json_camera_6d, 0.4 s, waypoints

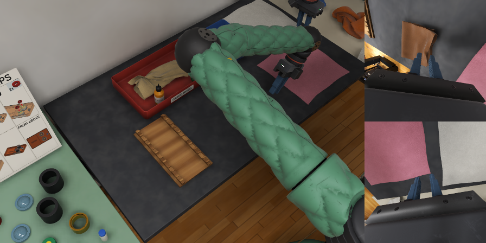R 492 -394 1531, 3 62 79, -62 -60 49, 24. L 334 -114 1352, -39 76 52, 68 -15 72, 20. Base. Camera 1091, 0 -59 -81
{"right": {"position": [0.492, -0.394, 1.531], "rotation": [-0.780, 0.504, -0.370, -0.625, -0.604, 0.495], "gripper": 0.024}, "left": {"position": [0.334, -0.114, 1.352], "rotation": [-0.626, -0.632, 0.457, 0.676, -0.148, 0.722], "gripper": 0.020}, "base": [0.000, 0.000, 0.000]}

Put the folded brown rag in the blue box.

{"right": {"position": [0.491, -0.393, 1.530], "rotation": [-0.780, 0.504, -0.370, -0.625, -0.604, 0.495], "gripper": 0.024}, "left": {"position": [0.279, -0.078, 1.322], "rotation": [-0.625, -0.635, 0.454, 0.769, -0.403, 0.496], "gripper": 0.042}, "base": [0.000, 0.000, 0.000]}
